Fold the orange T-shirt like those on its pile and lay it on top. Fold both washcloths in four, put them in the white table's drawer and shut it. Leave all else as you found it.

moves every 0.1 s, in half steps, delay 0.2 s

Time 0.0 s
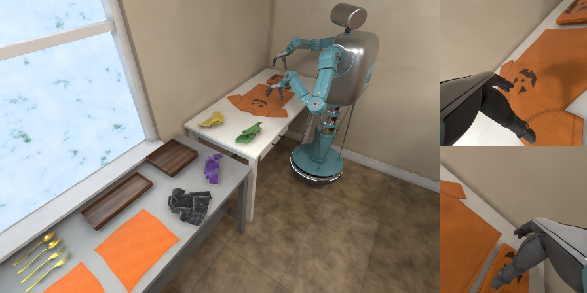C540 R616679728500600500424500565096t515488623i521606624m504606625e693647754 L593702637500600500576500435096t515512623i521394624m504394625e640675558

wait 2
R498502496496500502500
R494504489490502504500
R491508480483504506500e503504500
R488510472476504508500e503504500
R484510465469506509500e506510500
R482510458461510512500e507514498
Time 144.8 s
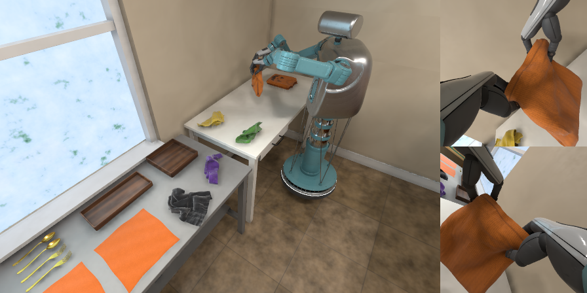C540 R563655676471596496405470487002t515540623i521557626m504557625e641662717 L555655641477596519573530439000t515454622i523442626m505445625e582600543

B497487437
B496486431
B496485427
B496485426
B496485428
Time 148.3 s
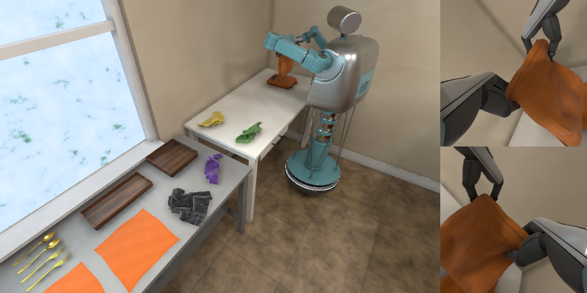C540 R637655745474596513415470544002t514540623i521557625m504558625e727662734 L611655721492596529525530408000t515454622i523442626m505445625e577600627

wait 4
R499500501 L499500501
R499502504 L499502504
R496504507501500501500 L497504506
R496506510 L496504507503500500500
R496506513500500503500 L495504511504498501500
R493508516502500504500 L493506516
R492510520 L493508519503498503500
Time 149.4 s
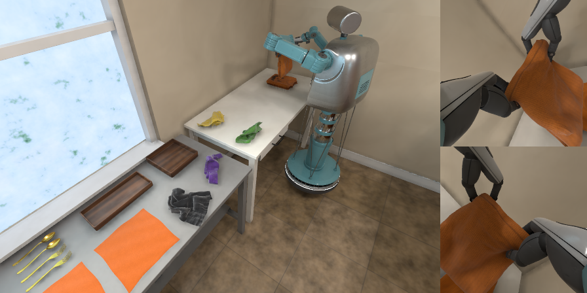C540 R637656747473595514415470544002t514540623i521557625m504558625e727662734 L610656723492595530525531408000t515454622i523442626m505445625e577601628

R489512523502500504500 L491510519504498501500
R488512524502500504500 L488510522504498501500
R488514527503500506500 L488510524504498501500
R488514527503500506500 L489512526506498503500
R488514530503498506500 L488512527507498501500
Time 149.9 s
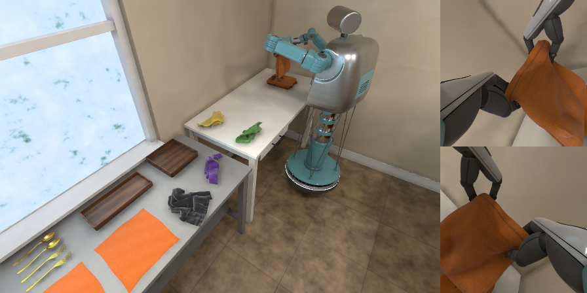C540 R634659752470594515416466543002t514540623i521557625m504558626e728664733 L607658728490594532527534410000t515454622i523442626m505445625e578604631

R487516531503498506500 L487512529507498501500e506516514
R485516533503500506500 L485514530506496503500e509514517
R484518534503500506500 L485514530506496503500e509516517
R485518536503500506500 L485516530506498503500e509518517
R485518536503500506500 L484514532507498501500
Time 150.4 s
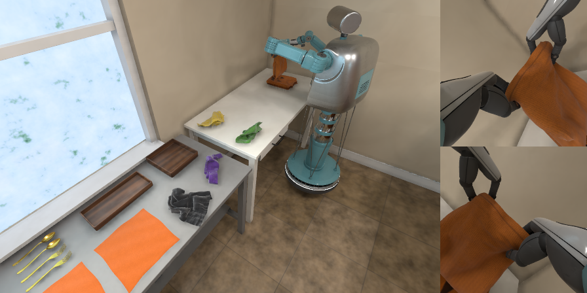C540 R630663761465592517418461541002t514540623i521557625m504558626e728665732 L604661736487592537529539413000t515454622i523442626m505445625e580608635

R484518537504500507500 L484514532507496501500
R482518536504500507500 L484514532507496504500
R484518534503500506500 L487514531507498504500
R485516536503498506500 L487514531507498501500
R485516536503498508500 L485514530507496501500
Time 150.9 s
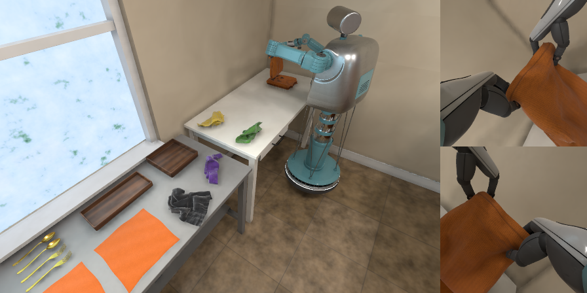C540 R625668771460590520420455540002t514540623i521557625m504558626e726666731 L599665745484589542530545416000t515454622i523442626m505445625e582614640

R485518536503500508500 L484514532506496503500
R485518533503500506500 L487514531506498503500
R485516533503500506500 L487514529507498501500e517516517
R485514530503500506500 L486514526507498501500
R487514529503500506500 L486512526506496503500
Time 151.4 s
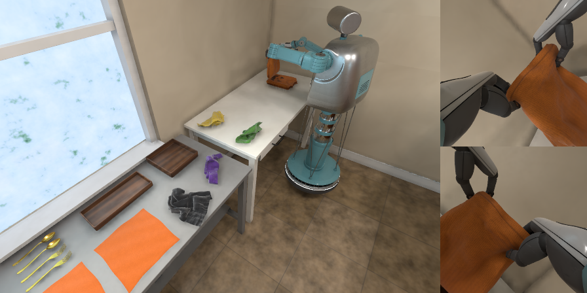C540 R621672780455587521422450538002t514540623i521557625m504558626e723666731 L595669754481587546531550419000t515454622i523442626m505445625e586621645

R488514527503500506500 L488512524506496503500
R489512526 L489508523
R489510523503500503500 L491510519504498501500
R492510520503500503500 L492508517504498501500
R493510519502500504500 L493508516504498501500
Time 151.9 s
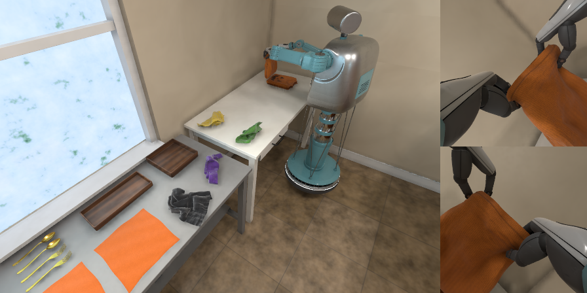C540 R618676788451584523424446536002t514540623i521557625m504558626e719664731 L592672760479584549533554422000t515454622i523442626m505445625e591625649

R493506516502500504500 L495504514
R495506511 L495504511
R496504507 L496502507503500500500
R499502504 L499502504
hold
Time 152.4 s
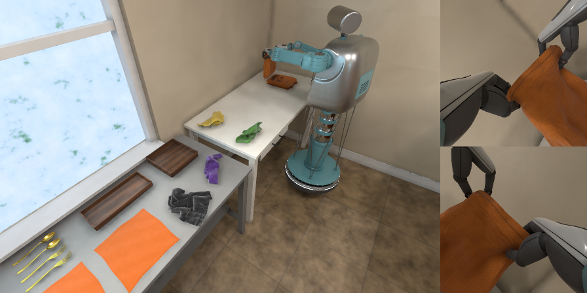C540 R616678792449583524425444535002t514540623i521557625m504558626e716663732 L590674764478583551533556424000t515454622i523442626m505445625e595629651

hold
R500500500
hold
hold
hold
hold
